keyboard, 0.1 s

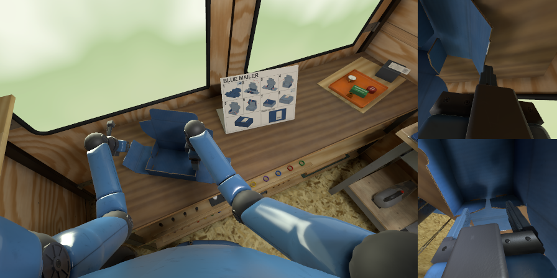R -51 778 414, 0 100 0, 14 0 99, 80. L -398 780 483, 6 88 47, -99 -1 14, 0. Base. Head 0 56. Camera 860, 0 83 56, 100 0 0

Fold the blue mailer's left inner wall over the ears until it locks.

L> d8 f1 s1
